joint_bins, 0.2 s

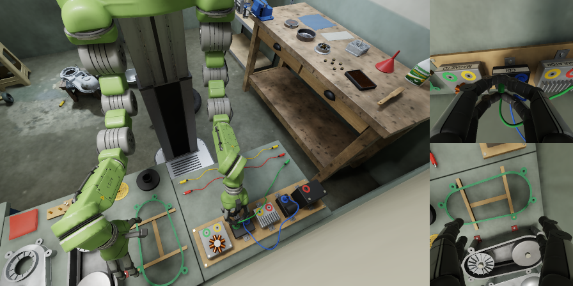R joints 13 23 52 44 118 155 116, 611 -301 160, 7 5 -100, 97 -23 6, 126, tips 18 -74 147, 18 74 147, -18 74 147, -18 -74 147. L joints -17 6 55 49 28 -103 -49, 649 47 81, 42 -5 -91, 13 99 1, 0, tips 18 4 145, 18 -5 145, -18 -8 146, -18 8 147. Torso joints 691. Base. Camera 763 -110 830, -50 24 -83, 40 92 3

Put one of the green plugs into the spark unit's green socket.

128 129 127 128 128 128 128 255 128 128 128 128 128 128 128 128 128 128 128 128 128 128 126 128 126 132 127 0 128 128 128 128 128 128 128 128 128 128 128 128 128 128 128 128
